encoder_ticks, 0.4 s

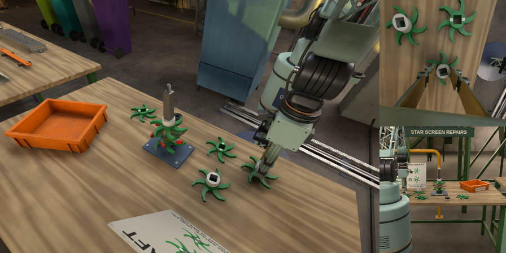R joints -1 43 126 -1 11 -89, 642 7 829, 0 0 -100, -100 -1 0, 46. Torso joints 150. Base. Camera 1098 -48 1320, -65 -36 -68, -54 84 8
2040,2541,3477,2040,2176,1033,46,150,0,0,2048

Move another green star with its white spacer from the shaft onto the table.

2041,2554,3478,2048,2159,1024,26,150,0,0,2048
